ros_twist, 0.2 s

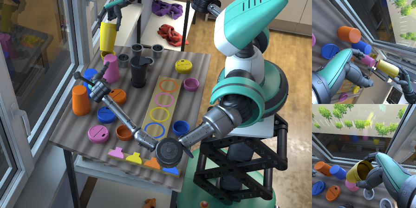R 666 -167 244, -1 59 -81, 98 -14 -12, 66, tips 15 7 125, 24 88 125, 6 89 125, -10 42 56, -22 42 51. L 619 88 210, 0 -100 0, -51 0 86, 84, tips 15 3 124, 24 -97 125, 6 -97 125, -10 -40 66, -21 -39 59. Base. Camera 173 1259 1333, 12 -68 -72, -97 -23 5

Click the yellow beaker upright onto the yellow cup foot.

right_twist: {linear: {x: 0.065, y: -0.134, z: 0.011}, angular: {x: -1.21, y: -0.26, z: 0.59}}
right_gripper: {position: 0.051}
right_thumb: {thumb_x: 0.000, thumb_y: 0.000, thumb_z: 0.000}
right_index: {index_x: 0.000, index_y: 0.000, index_z: 0.000}
right_middle: {middle_x: 0.000, middle_y: 0.005, middle_z: 0.000}
right_ring: {ring_x: 0.000, ring_y: 0.000, ring_z: 0.000}
right_little: {little_x: 0.000, little_y: 0.000, little_z: 0.000}
left_twist: {linear: {x: 0.000, y: 0.000, z: 0.000}, angular: {x: 0.00, y: 0.00, z: 0.00}}
left_gripper: {position: 0.085}
left_thumb: {thumb_x: 0.000, thumb_y: 0.000, thumb_z: 0.000}
left_index: {index_x: 0.000, index_y: 0.000, index_z: 0.000}
left_middle: {middle_x: 0.000, middle_y: 0.000, middle_z: 0.000}
left_ring: {ring_x: 0.000, ring_y: 0.000, ring_z: 0.000}
left_little: {little_x: 0.000, little_y: 0.000, little_z: 0.000}
cmd_vel: {linear: {x: 0.000, y: 0.000}, angular: {z: 0.00}}
